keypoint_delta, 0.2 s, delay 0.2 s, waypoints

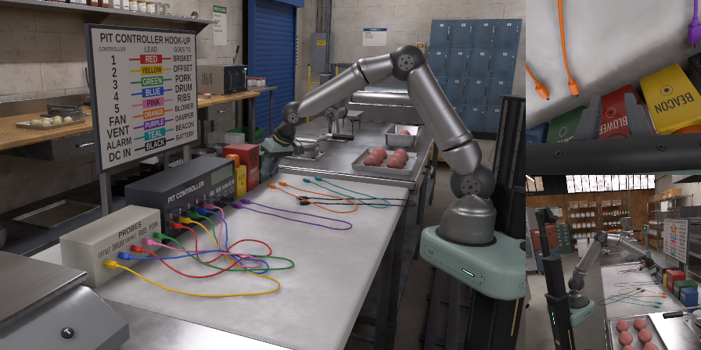R 20 395 1521, -36 89 28, -73 -8 -68, 27. Camera 478, 0 26 97, 100 -1 0

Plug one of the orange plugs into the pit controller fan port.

R518516555519499509517506511
